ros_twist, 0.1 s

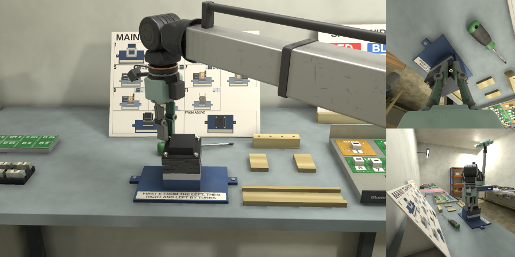R 684 -578 104, 0 0 -100, -56 -83 0, 12. Base. Camera 566 285 505, 6 -91 -41, -100 -6 -2

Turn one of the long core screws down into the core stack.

twist: {linear: {x: 0.004, y: 0.021, z: -0.002}, angular: {x: 0.00, y: 0.00, z: 1.52}}
gripper: {position: 0.000}
cmd_vel: {linear: {x: 0.000, y: 0.000}, angular: {z: 0.00}}
